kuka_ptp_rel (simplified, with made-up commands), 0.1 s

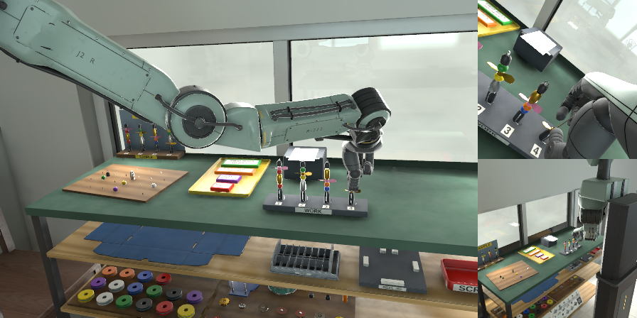R joints 56 46 46 37 -74 -67, 583 -513 65, 6 1 -100, 99 11 6, 6, tips 22 38 129, 24 74 131, 8 52 89, -13 49 79. Torso joints 672. Base. Camera -364 -591 466, 88 35 -32, 35 -94 -6

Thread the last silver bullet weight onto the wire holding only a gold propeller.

PTP_REL {A1 -0.02, A2 0.04, A3 3.18, A4 -0.40, A5 -2.60, A6 1.96}
GRIP(6.0)
